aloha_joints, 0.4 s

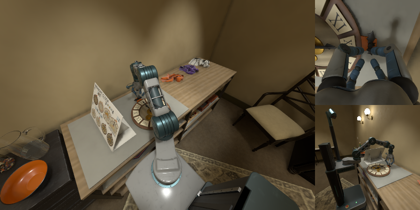R joints 37 -21 48 69 0 63 29, 663 -238 900, 0 0 -100, 70 -71 0, 33, tips 0 -26 157, 26 0 157, 0 26 157, -26 0 157. Torso joints 590. Base. Head -41 48. Camera 0 112 1566, 51 -44 -74, -65 -76 0
[0.647, -0.359, 0.831, 1.203, -0.008, 1.107, 0.508, 0.21, 0.000, -0.026, 0.157, 0.026, 0.000, 0.157, 0.000, 0.026, 0.157, -0.026, 0.000, 0.157, 0.590, 0.000, 0.000, 0.000, -0.708, 0.838]

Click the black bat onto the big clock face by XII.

[0.773, -0.335, 0.779, 1.141, -0.012, 1.222, 0.363, 0.43, 0.000, -0.044, 0.157, 0.044, 0.000, 0.157, 0.000, 0.044, 0.157, -0.044, 0.000, 0.157, 0.590, 0.000, 0.000, 0.000, -0.708, 0.838]
